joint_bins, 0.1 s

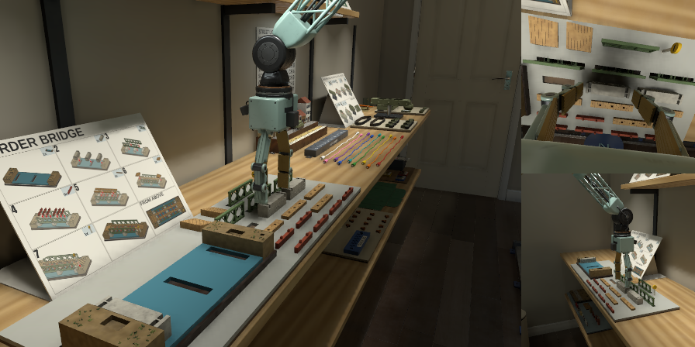R joints -4 51 85 0 44 5, 921 61 73, 1 0 -100, -2 -100 0, 123. Torso joints 163. Camera 490 1019 430, 42 -86 -29, -90 -44 0

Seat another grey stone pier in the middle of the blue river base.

128 129 128 129 128 126 178 128
